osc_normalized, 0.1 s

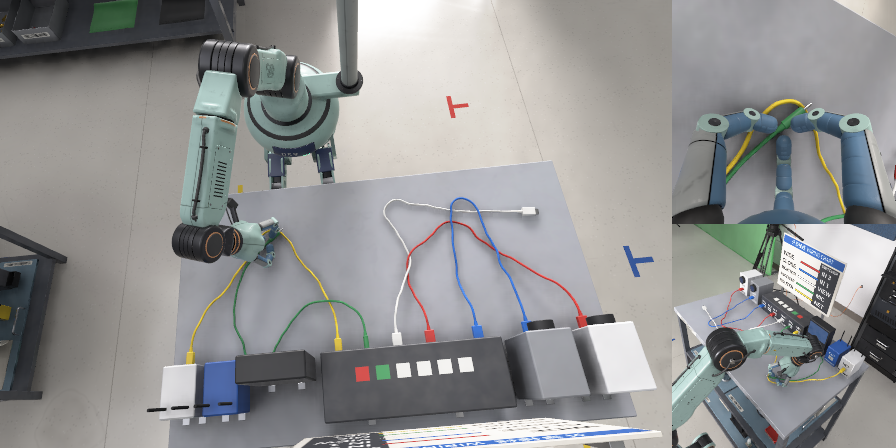R 474 -35 7, -31 35 -88, 38 90 23, 18, tips 0 -17 132, 15 8 133, -15 8 132. Base. Camera 846 165 948, -39 -3 -92, 8 99 -7

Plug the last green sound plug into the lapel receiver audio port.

[-0.001, -0.001, -0.005, 0.000, 0.000, 0.000, 0.79, 0.000, -0.028, -0.001, 0.012, 0.007, -0.006, -0.013, 0.011, -0.006, 0.000, 0.000, 0.000]
